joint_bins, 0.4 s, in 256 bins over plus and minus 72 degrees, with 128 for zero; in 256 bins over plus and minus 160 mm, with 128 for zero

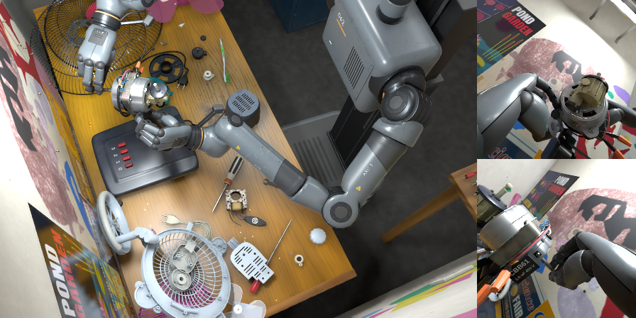R joints 82 50 -53 71 107 -43 -27, 766 -61 400, 36 37 -86, 46 73 50, 2, tips 16 37 123, 24 56 125, 6 55 124, -14 43 56. L joints 42 39 -42 105 123 42 -10, 696 22 371, 64 -74 20, -57 -63 -53, 0, tips 17 -36 107, 24 -53 109, 6 -44 70, -13 -40 62. Torso joints 592. Base. Camera 676 587 1384, -16 -35 -93, -94 33 4

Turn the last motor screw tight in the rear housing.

128 128 128 128 128 128 128 0 128 128 128 128 128 128 128 128 128 128 128 128 131 134 123 125 110 120 134 0 128 128 128 128 128 128 128 128 124 128 127 126 128 128 128 128
